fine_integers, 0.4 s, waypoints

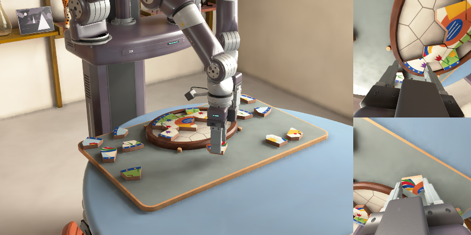R 550 -62 66, 0 1 -100, 60 -80 -1, 56. L 378 111 69, 0 0 -100, -94 -35 0, 70. Base. Camera 1406 -833 688, -73 53 -43, 59 81 0
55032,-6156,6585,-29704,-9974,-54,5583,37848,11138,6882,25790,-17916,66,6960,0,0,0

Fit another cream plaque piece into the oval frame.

50502,-3865,7855,-30626,-6911,4,4639,46110,15130,7527,29162,-11602,46,6060,-15,-5,-1
